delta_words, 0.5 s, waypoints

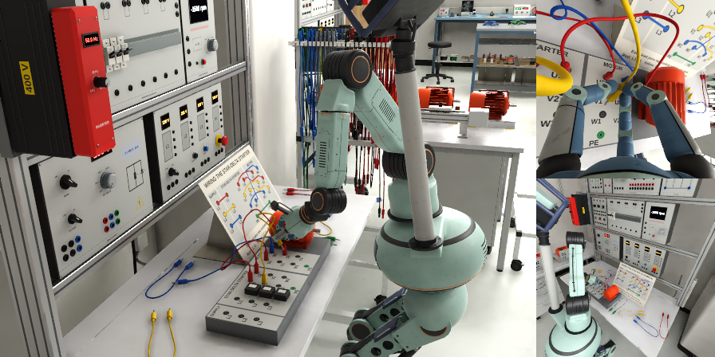R 13 744 1464, -52 66 55, 63 -14 76, 6, tips 0 -22 146, 5 0 146, -5 2 147. Base. Camera 881, -1 36 93, 100 3 0

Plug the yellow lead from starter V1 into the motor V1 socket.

R right 5 down 21 near 6 tipaway 19 tipleft 19 open 10t500517492i476489482m524487482 B500500500
